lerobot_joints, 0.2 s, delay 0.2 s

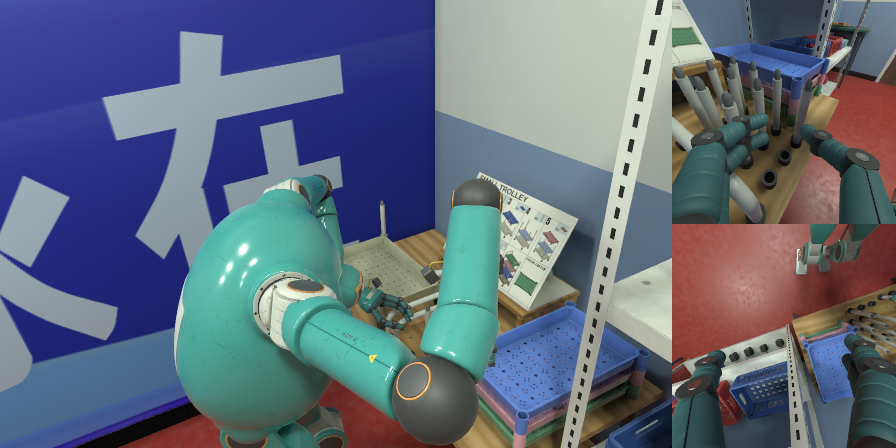R joints 94 91 -39 125 119 -108 -25, 342 -276 1100, 0 0 -100, 0 100 0, 126, tips 0 -75 146, 12 74 147, -12 74 147. L joints 39 75 -94 122 -83 -45 -139, 330 186 732, 71 -62 -34, -65 -76 2, 34, tips 0 26 145, 12 -25 147, -12 -25 146. Torso joints 441. Base. Camera 87 -877 1660, 7 88 -48, 99 -13 -10
{"right_j1.pos": 93.8, "right_j2.pos": 90.7, "right_j3.pos": -38.9, "right_j4.pos": 125.3, "right_j5.pos": 119.1, "right_j6.pos": -108.1, "right_j7.pos": -25.0, "right_grip.pos": 100, "right_thumb_x.pos": 0.0, "right_thumb_y.pos": -74.9, "right_thumb_z.pos": 145.6, "right_index_x.pos": 11.5, "right_index_y.pos": 73.6, "right_index_z.pos": 146.7, "right_middle_x.pos": -11.5, "right_middle_y.pos": 73.6, "right_middle_z.pos": 146.7, "left_j1.pos": 39.4, "left_j2.pos": 75.4, "left_j3.pos": -93.8, "left_j4.pos": 122.0, "left_j5.pos": -82.8, "left_j6.pos": -44.5, "left_j7.pos": -139.1, "left_grip.pos": 27, "left_thumb_x.pos": 0.0, "left_thumb_y.pos": 26.1, "left_thumb_z.pos": 145.2, "left_index_x.pos": 11.5, "left_index_y.pos": -24.9, "left_index_z.pos": 146.6, "left_middle_x.pos": -11.5, "left_middle_y.pos": -24.8, "left_middle_z.pos": 146.4, "t1.pos": 441.4, "forward.pos": 0.0, "left.pos": 0.0, "turn_left.pos": 0.0}

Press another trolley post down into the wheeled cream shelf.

{"right_j1.pos": 93.8, "right_j2.pos": 90.8, "right_j3.pos": -38.9, "right_j4.pos": 125.4, "right_j5.pos": 119.1, "right_j6.pos": -108.1, "right_j7.pos": -25.0, "right_grip.pos": 100, "right_thumb_x.pos": 0.0, "right_thumb_y.pos": -74.9, "right_thumb_z.pos": 145.6, "right_index_x.pos": 11.5, "right_index_y.pos": 73.6, "right_index_z.pos": 146.8, "right_middle_x.pos": -11.5, "right_middle_y.pos": 73.6, "right_middle_z.pos": 146.8, "left_j1.pos": 44.7, "left_j2.pos": 66.5, "left_j3.pos": -92.5, "left_j4.pos": 115.3, "left_j5.pos": -81.9, "left_j6.pos": -35.6, "left_j7.pos": -139.6, "left_grip.pos": 27, "left_thumb_x.pos": 0.0, "left_thumb_y.pos": 26.4, "left_thumb_z.pos": 145.2, "left_index_x.pos": 11.5, "left_index_y.pos": -24.6, "left_index_z.pos": 146.8, "left_middle_x.pos": -11.5, "left_middle_y.pos": -24.4, "left_middle_z.pos": 146.4, "t1.pos": 441.3, "forward.pos": 0.0, "left.pos": 0.0, "turn_left.pos": 0.0}
